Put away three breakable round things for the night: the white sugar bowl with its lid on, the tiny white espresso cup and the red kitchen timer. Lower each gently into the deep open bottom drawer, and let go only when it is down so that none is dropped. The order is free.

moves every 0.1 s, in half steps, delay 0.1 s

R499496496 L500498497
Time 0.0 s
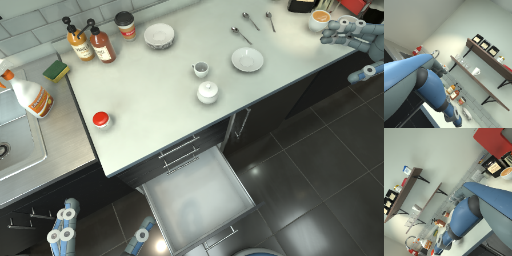C564 R605618365400504496496499600153t526483696i537667699m507668700r478668694e667523297 L449640260518509598595524481154t526517696i537333699m507332700r478331694e435556152

L500498497
Ri501500500m501500500r500484502
Ri503500500m502500500r500434490
Ri504500500m503500500r502406454
Rm503500500r504420417
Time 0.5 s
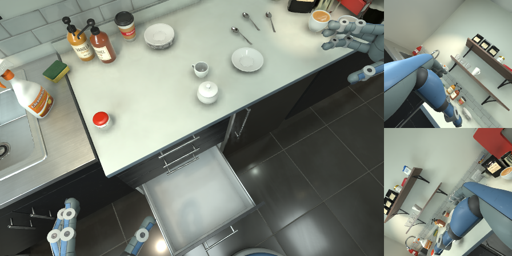C564 R605618364400504496496499600153t526483696i539667699m508668700r478623691e667523297 L449640260518509598595524481154t526517696i537333699m507332700r478331694e435556152

Rr504463426
hold
Rr500500488
Rt500501500i501498501m500499500
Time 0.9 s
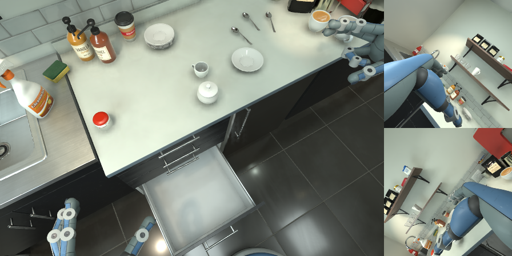C564 R605618364400504496496499600153t526482696i541667699m511668700r482564608e667523297 L449640260518509598595524481154t526517696i537333699m507332700r478331694e435556152

R493500498500502497500t500509502i501487501m500491500 L493498490
R480506499500502494500t500514502i500485501m500488500 L484496482
R457518501500506489500t500514502i500489500m500488500 L466496469
R436532504501508480500t500509500i500490499m500488500 L449496457
